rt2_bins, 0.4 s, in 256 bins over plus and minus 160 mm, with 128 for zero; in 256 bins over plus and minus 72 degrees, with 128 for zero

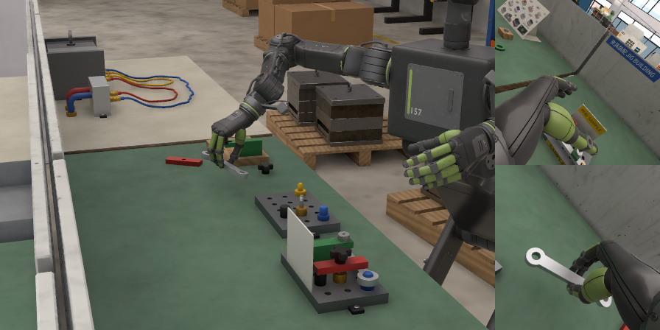R 460 -368 83, 18 -7 -98, 97 -14 19, 15, tips 15 30 125, 24 59 126, 7 60 125, -10 43 56, -22 42 51. L 516 258 265, 53 -78 -32, -83 -56 -1, 96, tips 15 12 123, 21 -106 124, 4 -106 125, -13 -107 122, -28 -104 102. Base. Camera 1610 1066 710, -61 -72 -33, -76 65 -1

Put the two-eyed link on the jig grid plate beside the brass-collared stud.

0 120 164 138 113 123 177 255 128 128 128 128 128 128 128 128 128 128 128 128 128 128 128 128 128 128 128 128 128 0 128 128 128 128 128 128 128 128 128 128 128 128 128 128 128 128 128 128
